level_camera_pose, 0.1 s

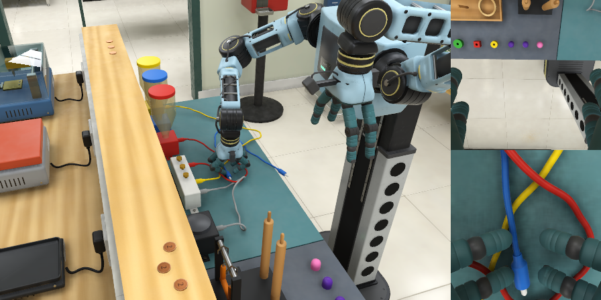R 17 887 1145, -3 99 12, 98 0 20, 20, tips 19 -18 109, 19 18 109, -19 18 109, -19 -18 109. L 218 433 675, 0 100 0, -32 0 95, 112, tips 19 66 131, 19 -66 131, -19 -66 131, -19 66 131. Base. Camera 1690, 0 57 82, 100 -1 0
R504722536497599512598500520020t500500500i500500500m500500500r500500500 L555608419500600500468500595112t500500500i500500500m500500500r500500500 B500500500

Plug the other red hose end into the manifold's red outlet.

R504724536497599512598500520020m500499499r500500501 L554608419
